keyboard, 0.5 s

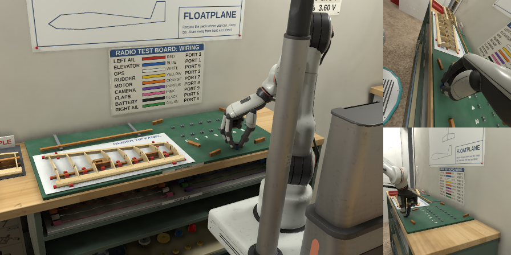R 194 628 1326, -3 100 1, -100 -3 0, 8, tips 21 52 176, 34 81 178, 9 81 178, -14 57 89, -30 57 79. Camera 669, 2 40 92, 100 -4 0

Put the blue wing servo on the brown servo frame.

> r10 x8 ring 0 2 -2 little 0 0 -2
